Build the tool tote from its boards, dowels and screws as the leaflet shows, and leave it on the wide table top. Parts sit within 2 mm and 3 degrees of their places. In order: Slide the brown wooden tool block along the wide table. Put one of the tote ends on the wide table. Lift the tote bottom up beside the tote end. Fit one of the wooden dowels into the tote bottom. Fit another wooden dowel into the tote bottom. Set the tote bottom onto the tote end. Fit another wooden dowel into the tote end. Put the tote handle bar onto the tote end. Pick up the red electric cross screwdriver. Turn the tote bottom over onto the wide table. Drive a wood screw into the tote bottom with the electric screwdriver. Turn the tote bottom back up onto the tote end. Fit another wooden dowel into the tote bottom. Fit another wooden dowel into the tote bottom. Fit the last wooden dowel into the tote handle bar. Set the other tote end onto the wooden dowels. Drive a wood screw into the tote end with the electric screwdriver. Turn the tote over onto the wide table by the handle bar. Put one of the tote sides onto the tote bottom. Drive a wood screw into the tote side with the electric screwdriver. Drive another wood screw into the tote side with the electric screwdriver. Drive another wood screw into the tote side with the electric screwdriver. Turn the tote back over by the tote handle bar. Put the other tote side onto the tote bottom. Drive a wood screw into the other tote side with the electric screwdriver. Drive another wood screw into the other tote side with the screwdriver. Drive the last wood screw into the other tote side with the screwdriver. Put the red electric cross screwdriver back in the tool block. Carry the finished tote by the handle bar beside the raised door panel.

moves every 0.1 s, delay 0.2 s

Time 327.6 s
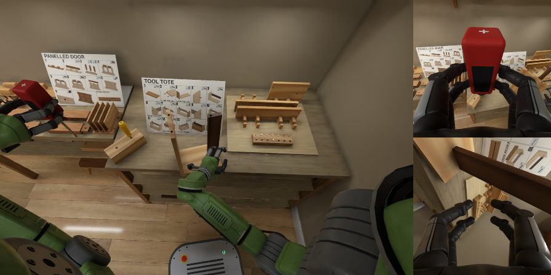C556 R515681346546549574489420559031t519476647i518523647m482524647r482477647e546646251 L392595338521534592598500478034t519525646i518474645m482474645r482525646e433620248

R521506497497510515500t500505500i500495500m500495500r500505500 Li498551468m498550469r498451469
R523506497497511515500t500504500i500495500m500495500r500504500 Li498551468m498550469r498451469
R525506497497511515500t500509497i500486495m500486495r500514495 Li498551468m498550469r498451469
R526506499497511516500t500502500i500498500m500498500r500502500 Li498551468m498550470r498451470
R525506502497511516500 Li498551468m498550470r498451470
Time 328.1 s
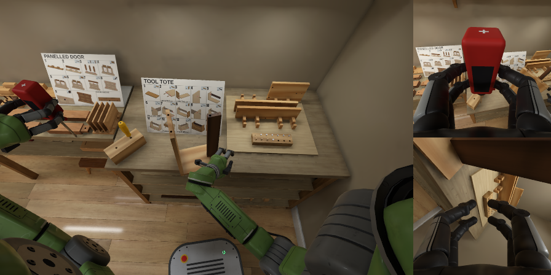C556 R523684345545561565513423562018t519483647i518517647m482518647r482483647e549645248 L392596338521534592598500478034t519525646i518474645m482474645r482525646e432620248

R523506506497511515500 Li498551468m498550470r498450470
R522506510497512515500m500502501 Li498551468m498550470r498450470
R522506513497512515500 L500499499i498551468m498550470r498450470
R523506515497511515500 Li498551468m498550470r498451470
R524506517498511515500 Li498551468m498550470r498451470
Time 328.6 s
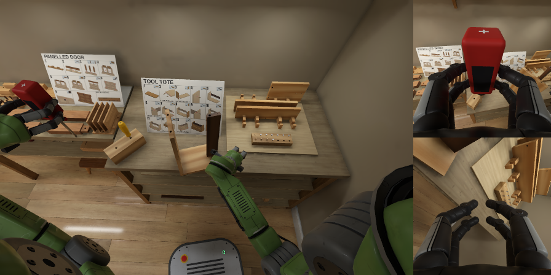C556 R535688348538576553547435560013t519486647i518514647m482515647r482486647e548645247 L392596338521534592598500478034t519525646i518474645m482474645r482525646e432620248

R524506521498511515500 Li498551468m498550470r498451470
R525507524497511515500 Li498551468m498550470r498450470
R523506527497511515500 Li498551468m498550470r498450470
R521506528497511515500 Li498551468m498550470r498451470
R521506532497511515500 Li498551468m498550470r498451470
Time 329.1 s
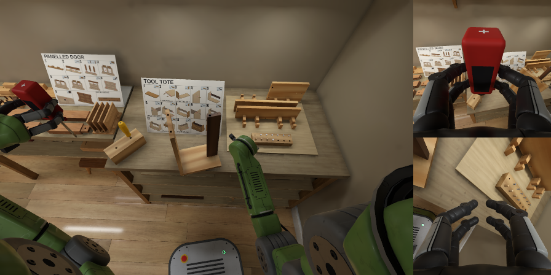C556 R547693358524588542574455550013t519485647i518515647m482515647r482485647e546644256 L392596338521534592598500478034t519525646i518474645m482474645r482525646e432620248

R521506535498511515500 Li498551468m498550470r498451470
R520504535498510514500 Li498551468m498550470r498451470
R518504532498509512500 Li498551468m498550470r498451470
R515504528498508511500 Li498551468m498550470r498451470
R514504525499507509500 Li498551468m498550470r498451470
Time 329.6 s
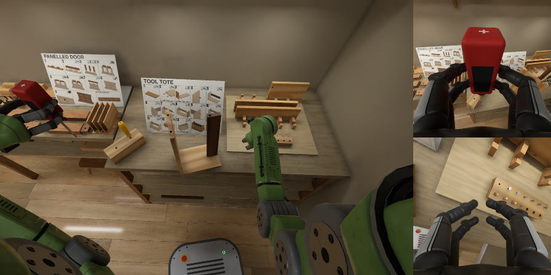C556 R558697375507594534592481535013t519485647i518515647m482515647r482485647e548641277 L392596338521534592598500478034t519525646i518474645m482474645r482525646e432620248

R512502520499506508500 Li498551468m498550470r498451470
R509501516499505507500 Li498551468m498550470r498451470
R507501511500503505500 Li498551468m498550470r498451470
R505500508500502503500 Li498551468m498550470r498451470
R503500503 Li498551468m498550470r498451470
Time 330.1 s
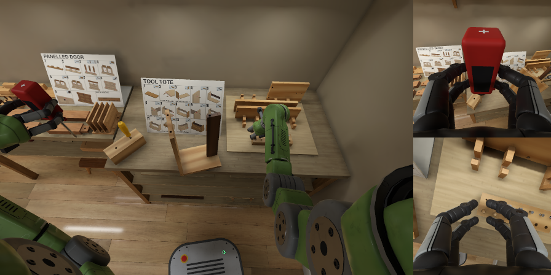C556 R564699388495595530597498523013t519485647i518515647m482515647r482485647e554634293 L392596337521534592598500478034t519525646i518474645m482474645r482525646e432620248

Li498551468m498550470r498451470
Lt500463481i498551468m498550470r498451470
Li498551468m498550470r498451470
Li498551468m498550470r498451470
Li498551468m498550470r498450470
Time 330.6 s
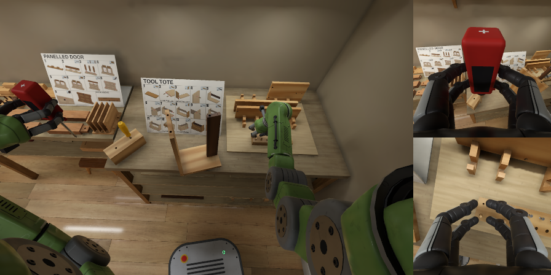C556 R565699390493595530598500522013t519485647i518515647m482515647r482485647e555632296 L392596337521534592598500478034t519525646i518474645m482474645r482525646e432620248

Li498551468m498550470r498450470
Li498551468m498550470r498450470
R500499500 Li498551468m498550469r498450470
R499500500 Li498551468m498550469r498450470
Li498551468m498550470r498450470
Li498551468m498550470r498450470
Li498551468m498550469r498450470
Li498551468m498550469r498450470
R500502499 Li498551468m498550469r498450470
R499508498 Li498551468m498550470r498450470
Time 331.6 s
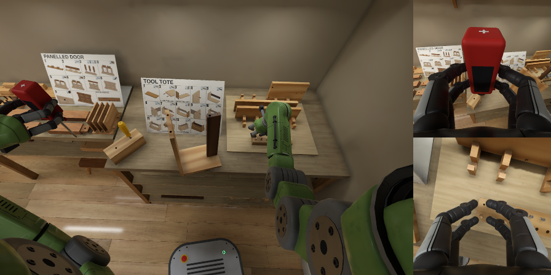C556 R565700390493595530598500522013t519485647i518515647m482515647r482485647e555632296 L392596337521534592598500478034t519525646i518474645m482474645r482525646e432620248

R498513498 Li498551468m498550470r498450470
R499514498 Li498551468m498550469r498450470
R500510499 Li498551468m498550469r498450470
R501506499 Li498551468m498550469r498450470
R501503499 Li498551468m498550469r498450470
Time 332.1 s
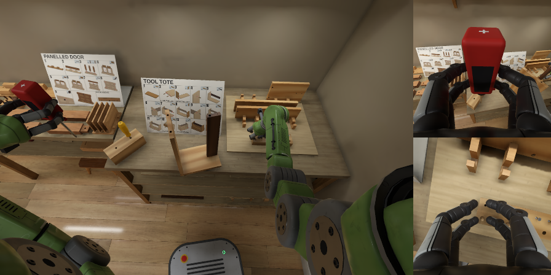C556 R564705390493595530598500522013t519485647i518515647m482515647r482485647e555632296 L392596337521534592598500478034t519525646i518474645m482474645r482525646e432620248

Li498551468m498550469r498450470
R500500498 Li498551468m498550469r498450470
Li498551468m498550469r498450470
Li498551468m498550469r498450470
Li498551468m498550469r498450470
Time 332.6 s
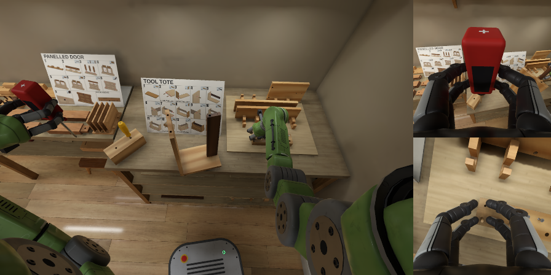C556 R564706390493595530598500522013t519485647i518515647m482515647r482485647e555632297 L392596337521534592598500478034t519525646i518474645m482474645r482525646e432620248

Li498551468m498550469r498450470
Li498551468m498550469r498450470
Li498551468m498550469r498450470
Li498551468m498550469r498450470
Rr500499500 Li498551468m498550469r498450470
